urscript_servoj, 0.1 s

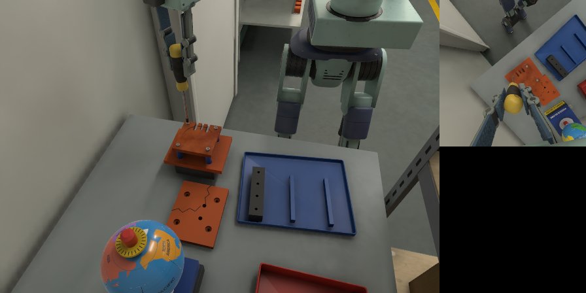R joints 44 31 -5 84 3 64 160, 402 -405 265, 1 -1 -100, 49 87 -1, 32. Torso joints 397. Base. Camera 902 -241 589, -65 -12 -75, -14 99 -3
servoj([0.7692, 0.5440, -0.0835, 1.4655, 0.0459, 1.1229, 2.7903])
rq_move(197)
set_torso([0.397])
set_base([0.000, 0.000, 0.0000])

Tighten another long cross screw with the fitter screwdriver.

servoj([0.8253, 0.5441, -0.0117, 1.4555, 0.0087, 1.1314, 2.4189])
rq_move(212)
